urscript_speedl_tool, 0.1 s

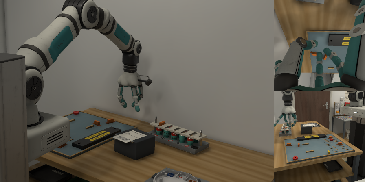R -15 512 1710, -1 100 1, -100 -1 -2, 24, tips 0 -20 146, 111 -36 131, 12 16 146, -12 17 146, -113 -37 129. Base. Camera 644, 1 26 97, 100 -4 0

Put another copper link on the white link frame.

speedl(in_tool([-0.128, 0.212, 0.013, 0.00, 0.03, -1.17]), a=5)
rq_move(216)
set_thumb([0.000, 0.000, 0.000])
set_index([0.014, -0.007, -0.012])
set_middle([0.000, 0.000, 0.000])
set_ring([0.000, 0.000, 0.000])
set_little([0.000, 0.000, 0.000])
set_base([0.000, 0.000, 0.00])
